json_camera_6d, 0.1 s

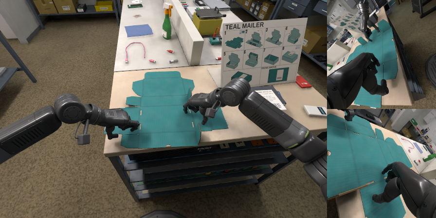R 130 32 671, 0 66 75, -75 -50 44, 49, tips 14 2 124, 15 90 124, 6 43 74, -10 40 66, -22 39 60. L -147 96 607, 7 63 77, -92 33 -19, 29, tips 16 -17 107, 16 -78 107, 6 -44 74, -10 -40 66, -22 -39 60. Base. Head 0 48. Camera 543, 0 -66 -75
{"right": {"position": [0.130, 0.032, 0.671], "rotation": [-0.667, 0.562, -0.490, -0.745, -0.503, 0.438], "gripper": 0.049, "thumb": [0.014, 0.002, 0.124], "index": [0.015, 0.090, 0.124], "middle": [0.006, 0.043, 0.074], "ring": [-0.010, 0.040, 0.066], "little": [-0.022, 0.039, 0.060]}, "left": {"position": [-0.147, 0.096, 0.607], "rotation": [0.378, 0.701, -0.604, -0.923, 0.335, -0.189], "gripper": 0.029, "thumb": [0.016, -0.017, 0.107], "index": [0.016, -0.078, 0.107], "middle": [0.006, -0.044, 0.074], "ring": [-0.010, -0.040, 0.066], "little": [-0.022, -0.039, 0.060]}, "base": [0.000, 0.000, 0.000], "head": [0.000, 0.839]}

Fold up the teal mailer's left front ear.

{"right": {"position": [0.131, 0.037, 0.675], "rotation": [-0.666, 0.561, -0.492, -0.746, -0.503, 0.437], "gripper": 0.047, "thumb": [0.015, 0.005, 0.124], "index": [0.015, 0.089, 0.125], "middle": [0.006, 0.043, 0.074], "ring": [-0.010, 0.040, 0.066], "little": [-0.021, 0.039, 0.059]}, "left": {"position": [-0.148, 0.098, 0.607], "rotation": [0.361, 0.704, -0.612, -0.930, 0.325, -0.174], "gripper": 0.028, "thumb": [0.016, -0.017, 0.107], "index": [0.016, -0.078, 0.107], "middle": [0.006, -0.044, 0.074], "ring": [-0.010, -0.041, 0.066], "little": [-0.021, -0.039, 0.060]}, "base": [0.000, 0.000, 0.000], "head": [0.000, 0.839]}
